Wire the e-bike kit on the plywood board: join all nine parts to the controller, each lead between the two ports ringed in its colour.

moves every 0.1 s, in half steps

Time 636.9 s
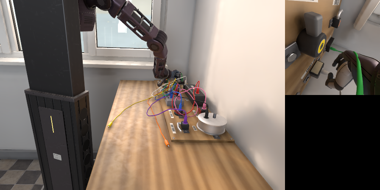C520 R569584554592539489515492599011t514523590i515557592m506537561r491534552l482534547e519517492

R451406503m500500501e548440461
R461394498r500500502l500500501
R468396496l500500501
R478418495r500500502l500500501
R487442496
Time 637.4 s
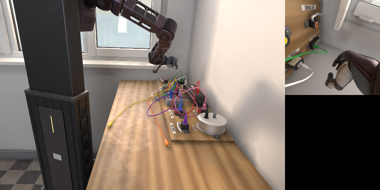C520 R561562553592539489515492599011t514523590i514556592m506537562r491534554l481534549e529503483

R492470498
R496486499r500500501l501500501
R497496501
hold
Rl500499500
hold
Rl500499500
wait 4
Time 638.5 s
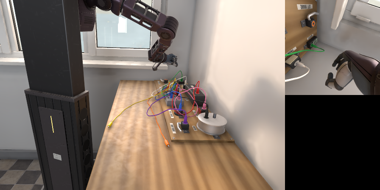C520 R561559553592539489515492599011t514523590i514556592m506537562r491534555l482533550e530501482

R491502482497492501500
R482502459496480505500
R469500423493464508500
R459498395489450513500
R445498374481440519500
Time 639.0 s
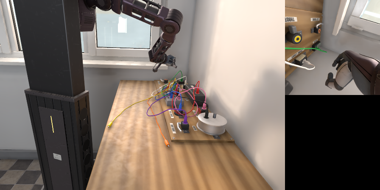C520 R556559541590543507494497600011t514523590i514556592m506537562r491534555l482533550e533492469

R434498364473434525500
R424496367463434530500
R422496375456438534500
R418498388449444536500
R414500393444450537500e478420464
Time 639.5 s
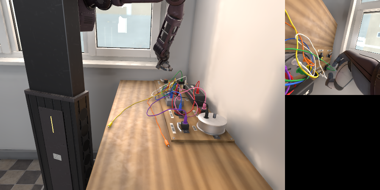C520 R538560511565569531444516582011t514523590i514556592m506537562r491534555l482533550e531464450

R408504400439454540500e481438475
R404510405439460540500
R399518408439462542500
R393524408438466544500e516492543
R393532408443470541500e520522544
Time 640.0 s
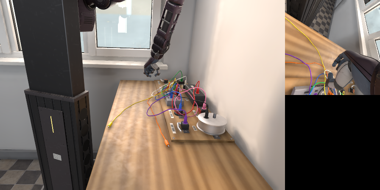C520 R515563486531595506415525546011t514523590i514556592m506537562r491534555l482533550e530454451

R393540406448476538500e520548536
R398548403456478534500
R401552400459480531500
R403556396466482529500
R405560395469484524500
